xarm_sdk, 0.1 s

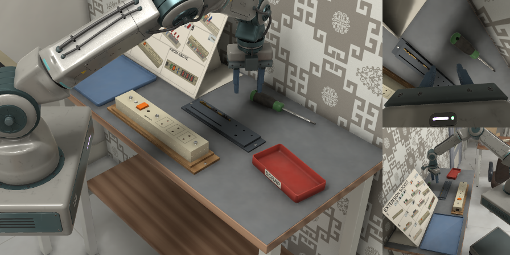R 561 346 85, 0 -1 -100, 100 6 0, 50. Base. Camera 434 -976 951, -1 80 -60, 100 1 -1
arm.set_servo_cartesian([561.2, 346.1, 84.8, -179.8, 0.5, 93.4])
arm.set_gripper_position(383)
base.move(0.0, 0.0, 0.0)

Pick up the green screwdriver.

arm.set_servo_cartesian([579.0, 371.6, 84.6, -180.1, 0.1, 118.9])
